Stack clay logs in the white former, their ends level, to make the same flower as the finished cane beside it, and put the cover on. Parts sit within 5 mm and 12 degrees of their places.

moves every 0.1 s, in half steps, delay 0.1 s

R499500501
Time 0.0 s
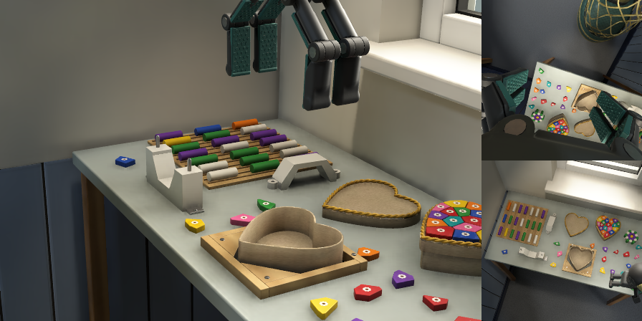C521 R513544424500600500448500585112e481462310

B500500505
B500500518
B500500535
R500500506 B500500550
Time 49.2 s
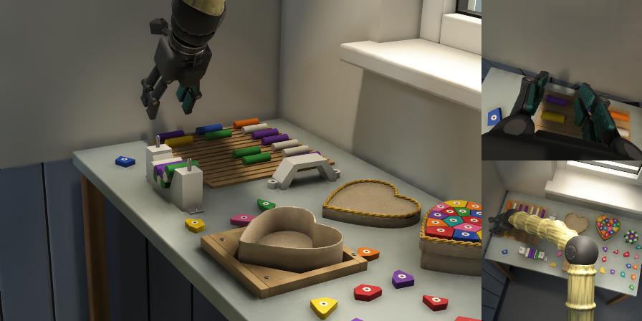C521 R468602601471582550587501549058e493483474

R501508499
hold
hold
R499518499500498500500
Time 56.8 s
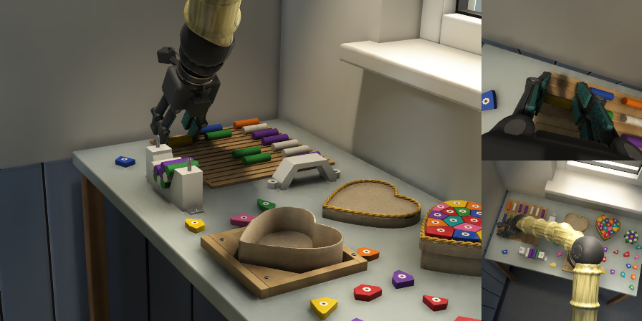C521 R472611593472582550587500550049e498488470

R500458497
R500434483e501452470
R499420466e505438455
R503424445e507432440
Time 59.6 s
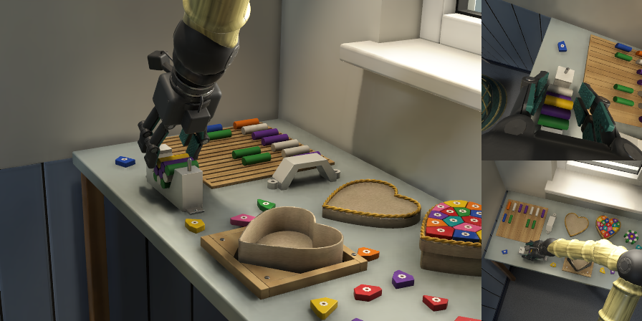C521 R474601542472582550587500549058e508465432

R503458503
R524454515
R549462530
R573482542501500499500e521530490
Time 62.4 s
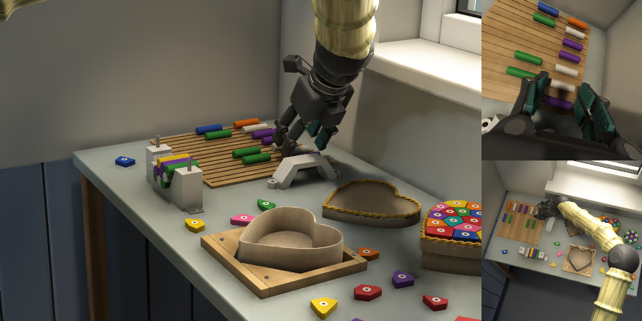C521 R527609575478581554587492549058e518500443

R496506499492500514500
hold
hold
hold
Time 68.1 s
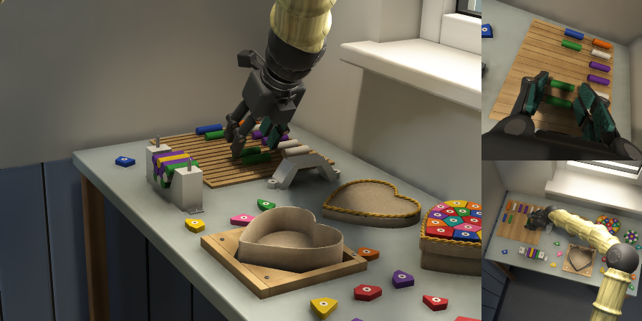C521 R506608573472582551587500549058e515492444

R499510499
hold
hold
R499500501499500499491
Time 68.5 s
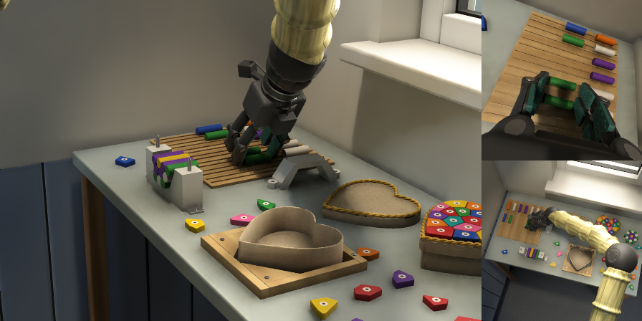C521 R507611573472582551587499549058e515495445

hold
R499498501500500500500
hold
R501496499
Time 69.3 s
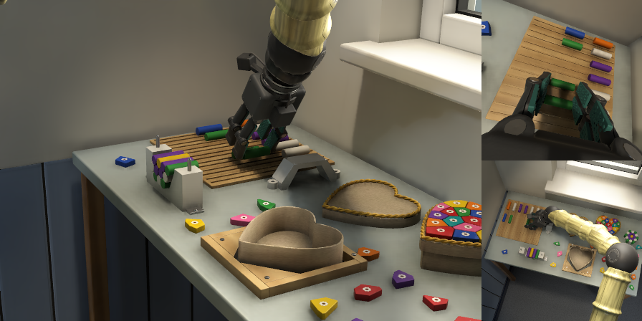C521 R506607573472582551587499549050e515491444

R428440456e482424466
R418460447e480430472
R410476444499500501500e475434479
R408488443e471438487
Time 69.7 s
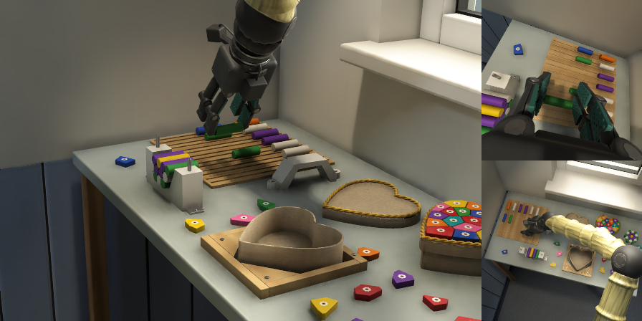C521 R492595564473582551587499549050e511475438

R414498445e472448495
R422504451e475458501
R444512466e483476506
R466518478e492494509
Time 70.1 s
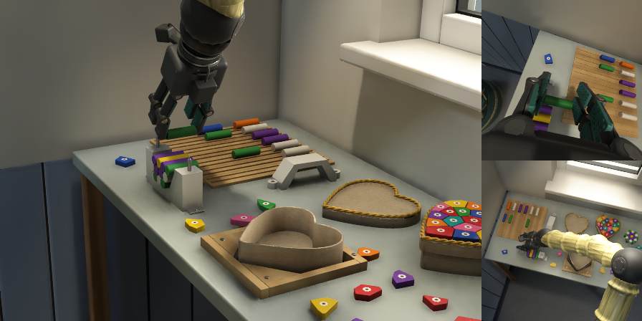C521 R474593552473582551587499548050e505463436

R484514490
hold
hold
R501512501
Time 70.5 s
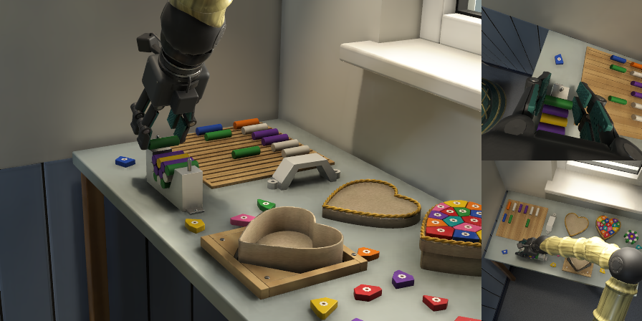C521 R470596549473582550587500549050e503462437

R504526501
R503526500
R500514500501500501508
R497504500
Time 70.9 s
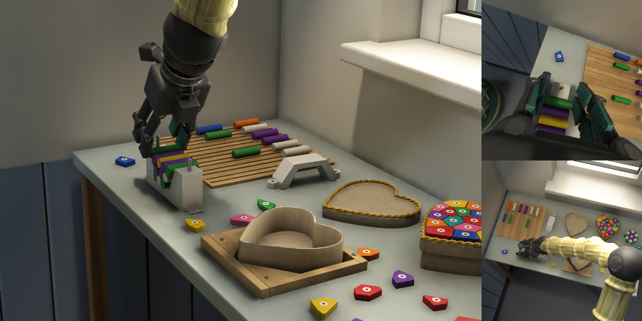C521 R470600549472582550587500549050e504464439

hold
R500502500
R500498500
R500478500
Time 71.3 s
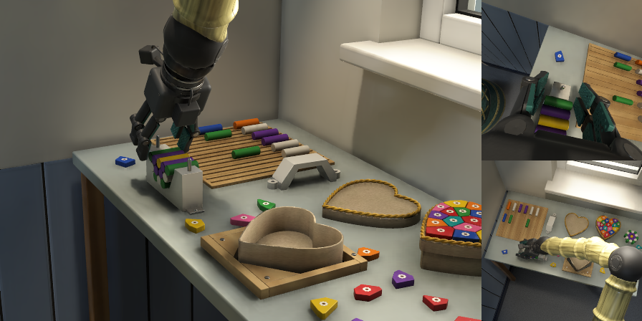C521 R470601549472582551587500549058e505466439

R503458503
R524452515
R549460530
R573482545500500497500e520526494
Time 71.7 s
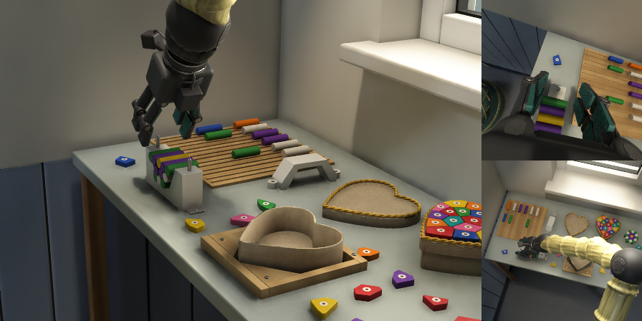C521 R472594550472582551587500549058e504462436

R586496555e526544505
R589502557e527552509
R590504556501502499500e523554514
R590506556503502497500e520556519
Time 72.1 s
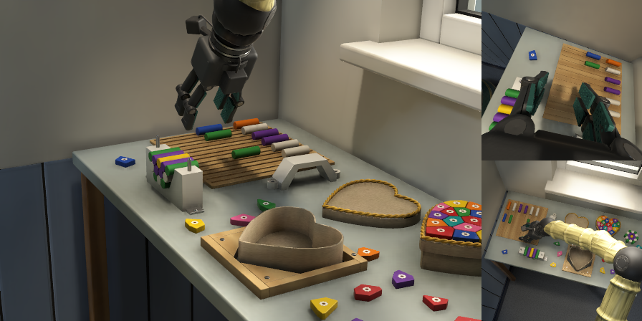C521 R489591561473582550587499549058e509470436

R590510556503500497500e517558522
R590516556503500497500e515562531
R586522555e512566534
R576532551501502496500e509568537
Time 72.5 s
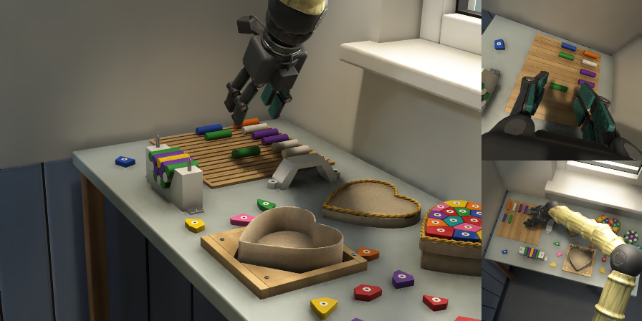C521 R509594573474582551587497549058e513483441

R563544541e505564535
R540544527503500497500
R517536514503500497500
R504520504
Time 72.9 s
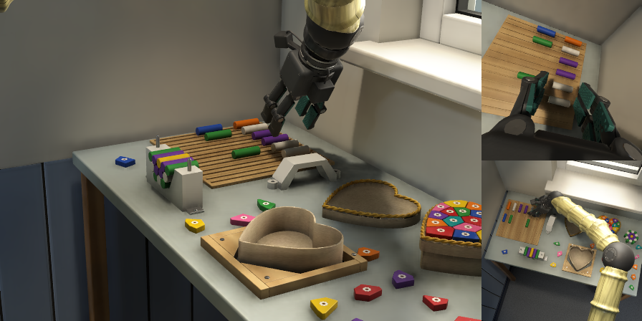C521 R523602582475582552587496549058e515497448

hold
hold
hold
hold
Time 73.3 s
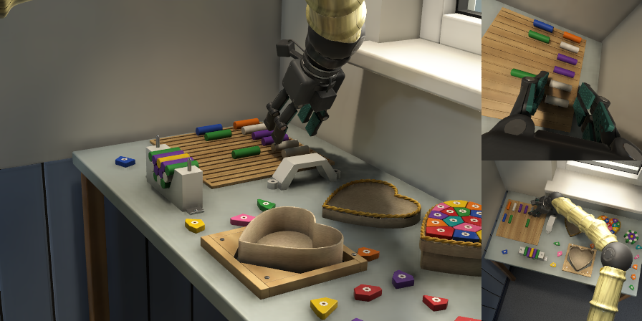C521 R524605583476582552587495549058e515499449

R497518500
R496532502
R496532502
R499520501
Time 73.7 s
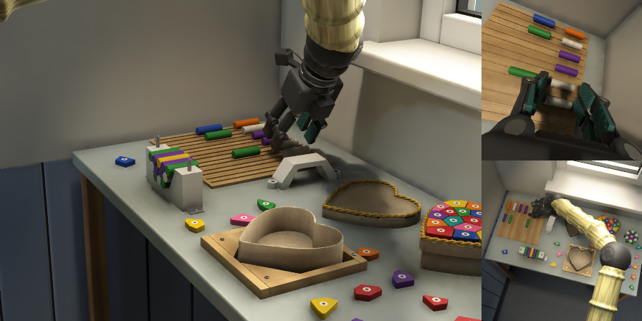C521 R523609583476582552587495548058e515501450

R497512500497498503500
R496506499495498509500
R497502500496500507500
hold
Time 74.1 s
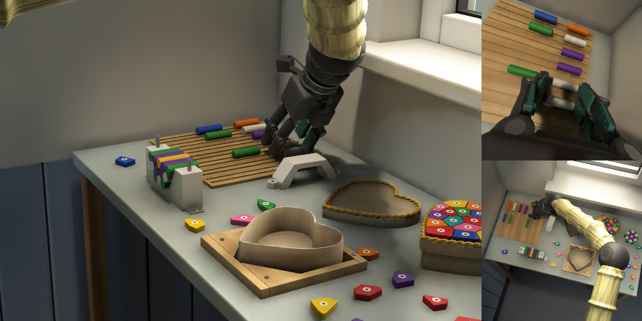C521 R523612583472582550587499549058e515504451

hold
R497498500500500500491
hold
hold
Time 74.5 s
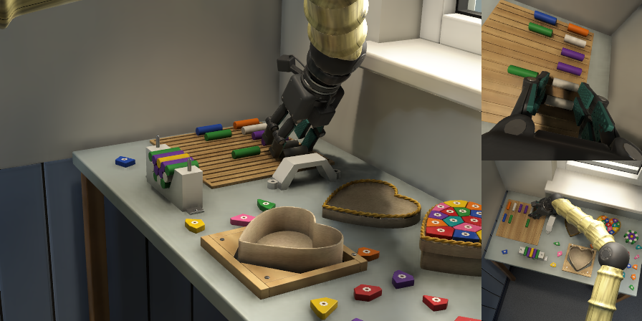C521 R523611583472582550587500549050e515504451

R500498500500500500497
hold
hold
R499496499500500500496
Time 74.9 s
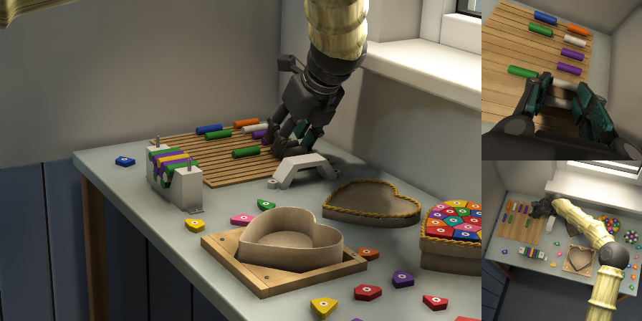C521 R523611583472582550587500549049e515504451

R497480497500500500509
R494458494
R477438481e501448470
R457432461e503434453
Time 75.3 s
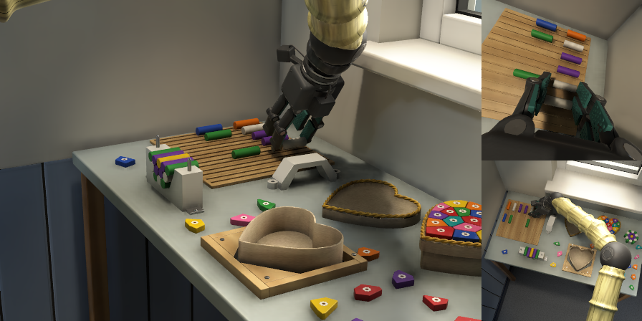C521 R522605582472582550587500549050e515501450

R444442443
R435456435
R428472431
R426482430
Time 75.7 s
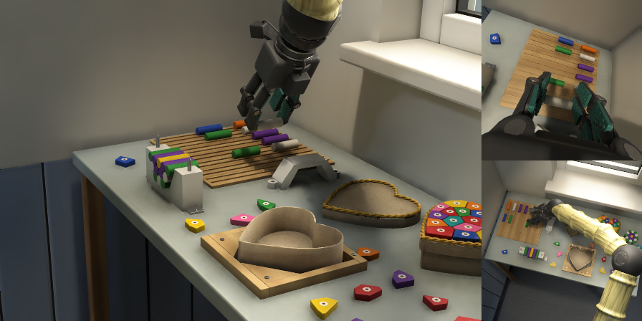C521 R509594570473582551587499549050e515485439

R425488428e492446454
R423492427499500501500e492452456
R423496427
R425498428
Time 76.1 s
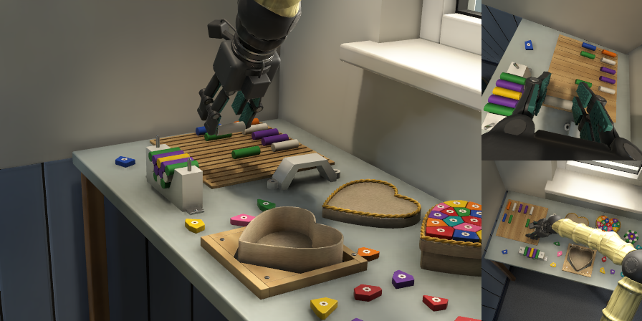C521 R493592554473582551588499548050e513473429

R429500435
R436502442
R452506454
R468508467
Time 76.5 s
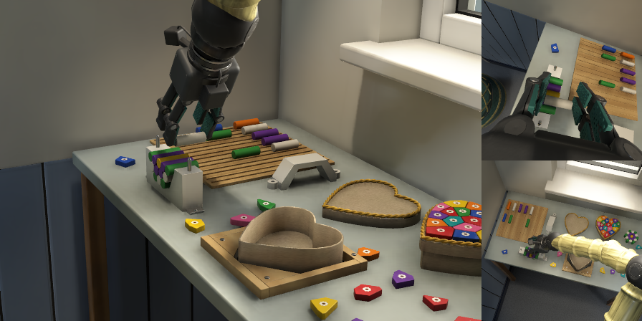C521 R479592540473582550587499548050e508462424

R484504485
hold
hold
hold
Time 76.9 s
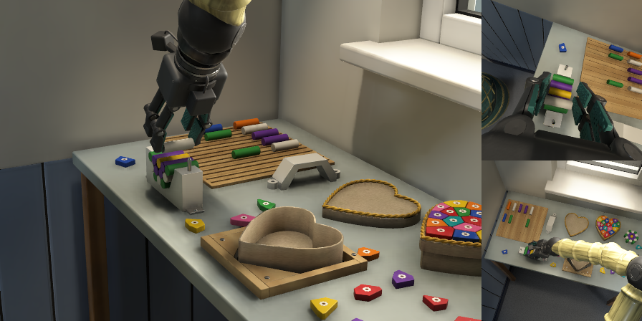C521 R476593537472582550587500549050e507460424

R503512500
R504524498
R504524498
R501514499501500501510
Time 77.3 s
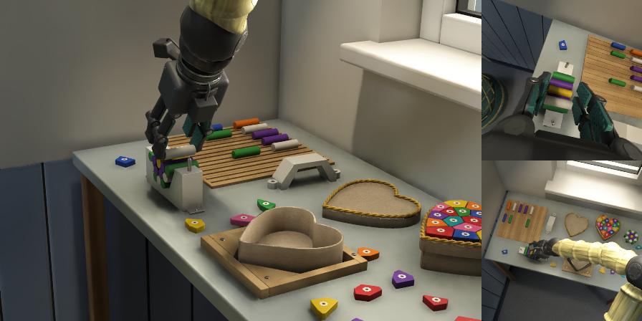C521 R477596537472582550587500549050e508462424

R499506499500500500508
hold
hold
R499496501
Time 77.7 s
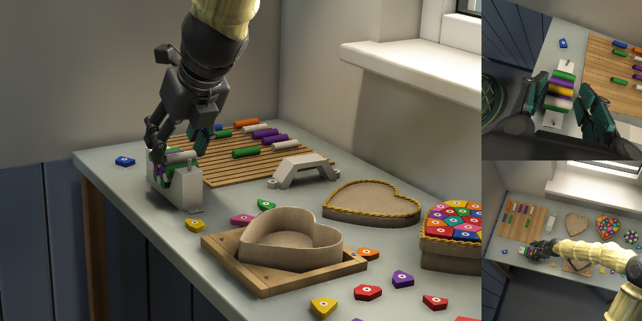C521 R477597537472582550587500549058e509463425

R501478501e501496484
R506460511e500490480
R527464545e503504503
R547478581e508526530
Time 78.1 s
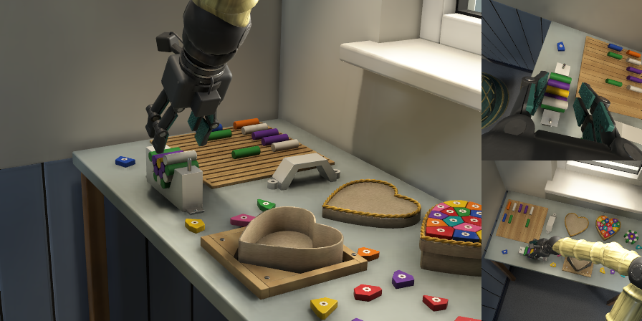C521 R478592538472582550587500549058e509462423

R560494599e512544545
R563498599e510548551
R562500595503500500500
R560502596
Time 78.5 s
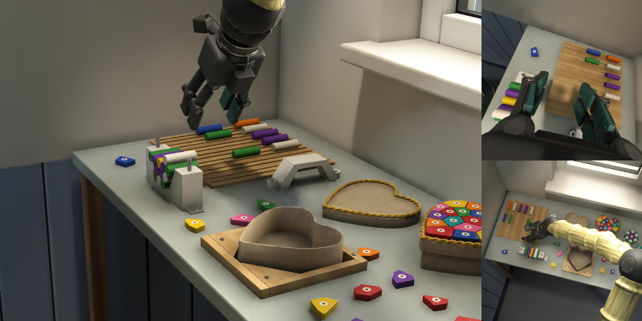C521 R491590559472582550587501549058e511470431

R560508599
R560512599e499562568
R559518598e496570571
R557524593e492574572
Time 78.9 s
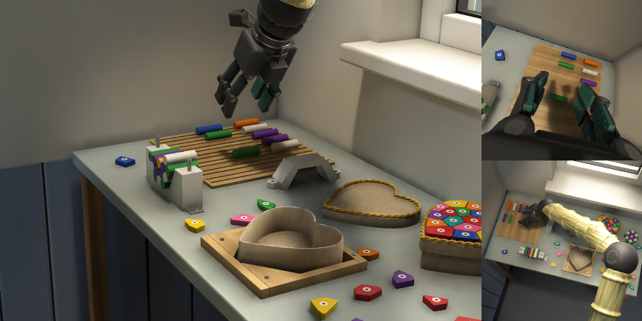C521 R504592580471582550587501549058e511482445

R550536584e489576570
R543546571e487576563
R527546545e491560544
R513540521e495538523
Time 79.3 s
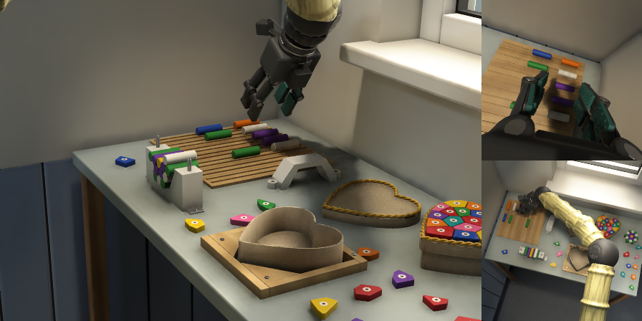C521 R514601597471582550587501549058e509499460

R504520507e500520508
hold
R500500500
hold
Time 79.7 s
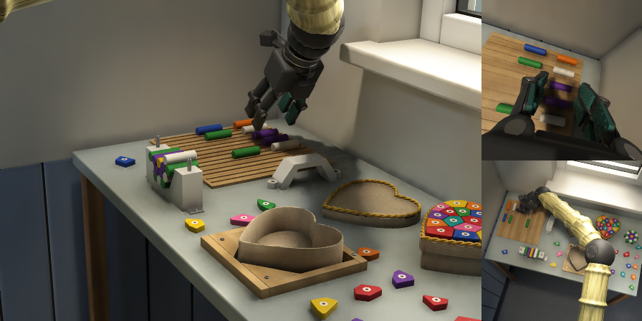C521 R515604598471581551587500549058e508504463

hold
hold
R497500500494500497500
R497502503488500492500
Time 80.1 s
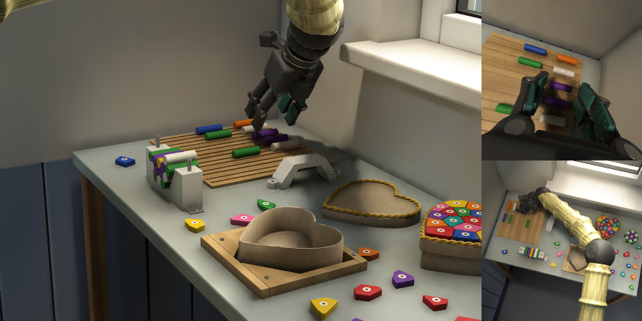C521 R515605598472582550587500549058e508504463

R497502506484500490500
R497502506483500489500
R500500503484500490500
R499504501487500493500
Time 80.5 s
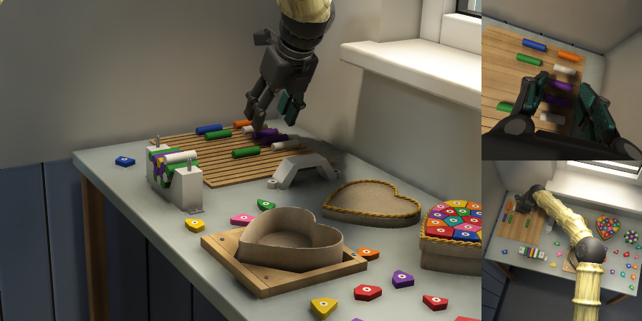C521 R515606599478589541587500549058e503500470

R499516501493500496500
R499530501
R500532500
R500522500
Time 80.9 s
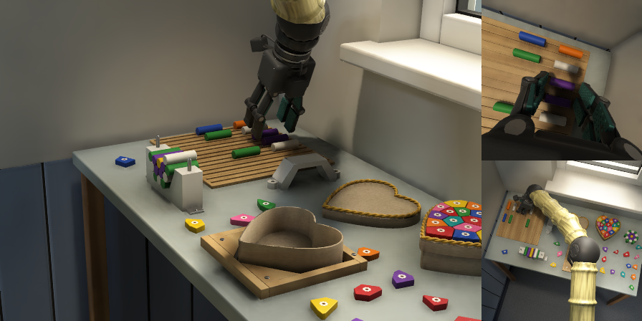C521 R515610599480591537587500549058e499501474

R500508500
hold
R499500499500500500491
hold
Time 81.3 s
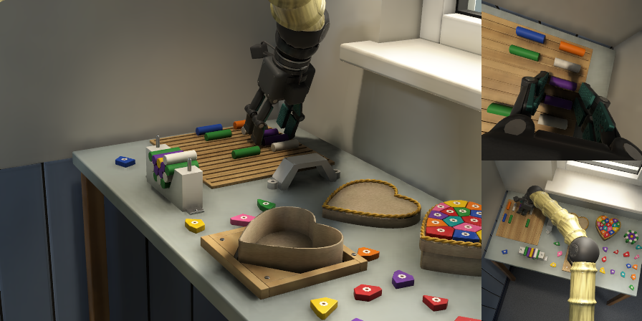C521 R515612599480591537587500549058e499503475

hold
R499498501500500500497
hold
hold
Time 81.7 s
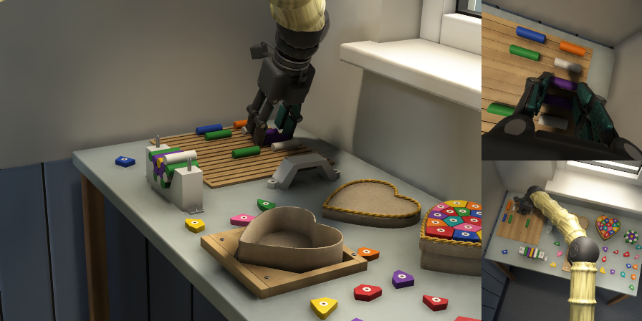C521 R515612599480591537587500549049e499503475

R499496499500500500496
R497478497500500500509
R494454492e505468483
R478436471501500501500
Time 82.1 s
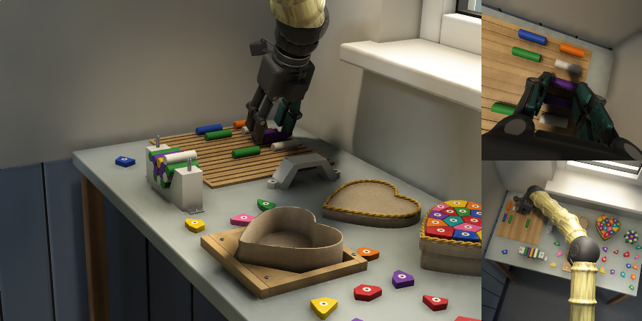C521 R514609599480591537587500549049e499501474

R461432446503500503500
R450440425506500503500
R441456416506498503500e521422420
R439474411504498504500
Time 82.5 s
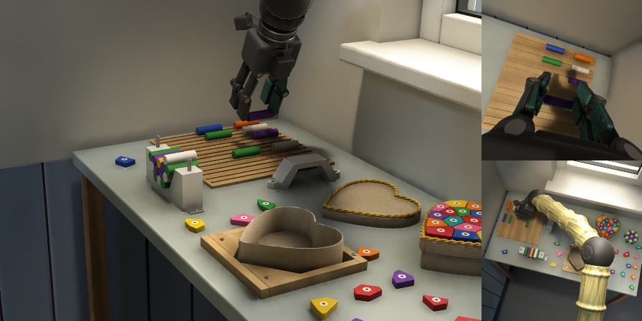C521 R506596586479589540587498549050e502485463

R437482410504498507500
R434488407506500506500
R434492407506500506500e511454428
R434496407506498506500e511464430
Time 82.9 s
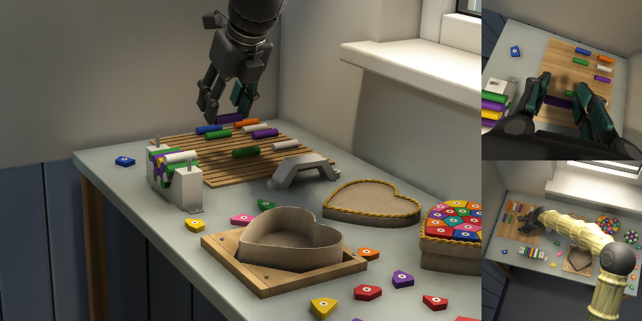C521 R492592567477586544587499549050e505471447

R436500408506498506500e508468433
R441502414504500504500e506472442
R444502422504500504500
R458504440504500504500
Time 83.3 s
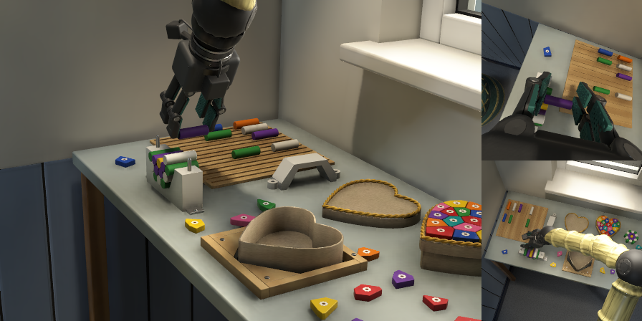C521 R480592548474584548587499549050e506463433

R471506461503498503500
R487506482
R497502494
hold
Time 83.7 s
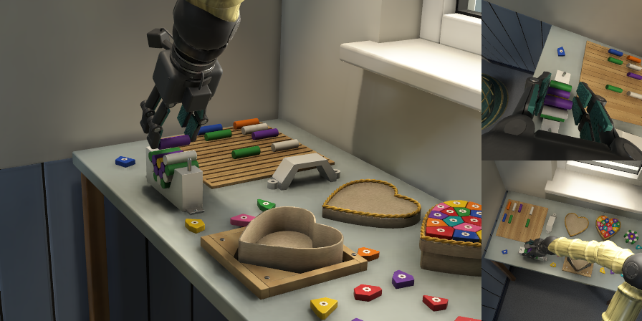C521 R475593541472582550587499549050e507460427

hold
R501514499501502501500
R500526497
R501526496
R501516499500500500510
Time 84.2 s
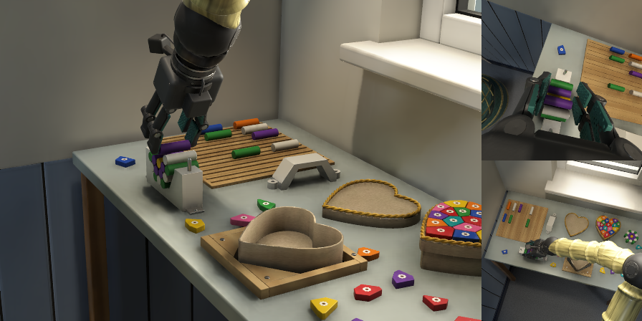C521 R475595540472582550587500549050e508462427

R500506500500500500508
hold
hold
R500496500
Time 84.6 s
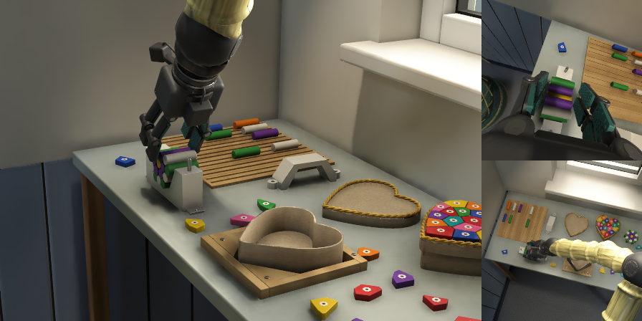C521 R475597540472582550587500548058e509464428

R499476499
R502458504
R512452528
R528462555e502508510
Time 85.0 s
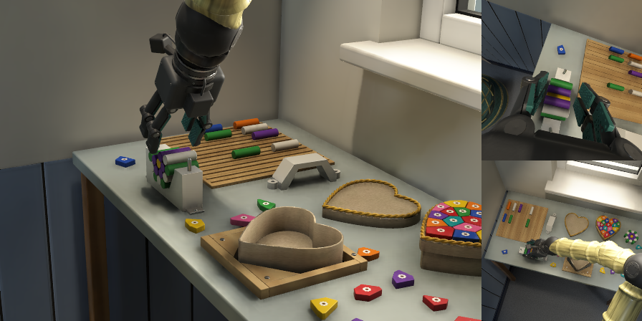C521 R475593540472582551587500548058e507461426

R544480578e509530528
R553496592e512546545
R553502598e510550554
R552502596e507552556
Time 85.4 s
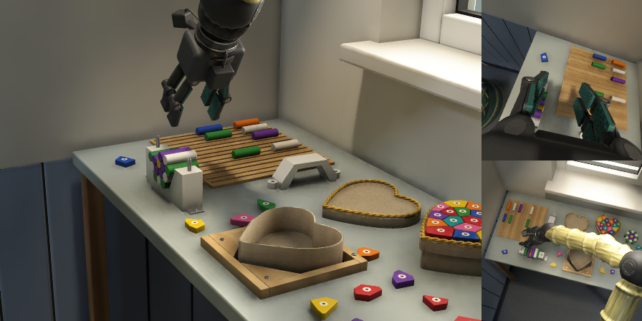C521 R484588555472582550587500549058e508466432

R552504596e504554559
R553506598e500558564
R555512596e497562567
R552516596e493566571
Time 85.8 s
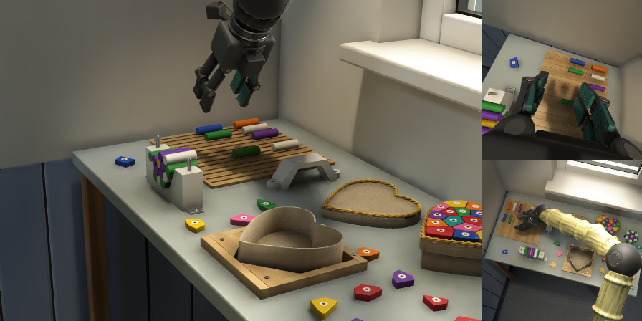C521 R495589576471582550587501549058e509478444

R552522594e489570572
R549532591e483576575
R543546580e483580567
R534554563e486578556
